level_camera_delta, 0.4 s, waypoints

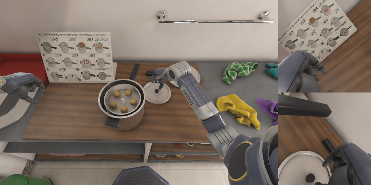R 109 598 484, 0 100 0, -34 0 94, 22, tips 15 21 125, 15 72 125, 7 44 74, -10 40 66, -21 39 60. L -395 438 299, 0 100 0, -12 0 -99, 23, tips 15 -21 124, 15 -74 125, 6 -43 74, -10 -40 66, -21 -39 60. Base. Head -9 54. Camera 693, 0 82 58, 100 0 0

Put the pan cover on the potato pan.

R500561500500500500499t500500500i500500500m500500500r500500500l500500500 L500500500500500500499t500500500i500500500m500500499r500500500l500500500 B500500500 E501500
